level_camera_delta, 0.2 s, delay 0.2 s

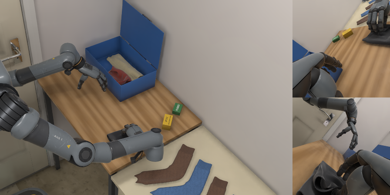R 10 1406 1149, -27 85 44, -45 -52 72, 31, tips 17 23 124, 26 70 125, 6 70 124, -15 70 121. L -170 1320 1385, -1 100 -1, -100 -1 -5, 96, tips 17 13 121, 29 -106 123, 6 -107 125, -18 -107 121. Base. Camera 2242, 5 70 71, 100 -7 0

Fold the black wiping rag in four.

R501499498500500500501t500500500i500500500m500499500r500500500 L500500500t500500500i500500500m500501500r500501500 B500500500
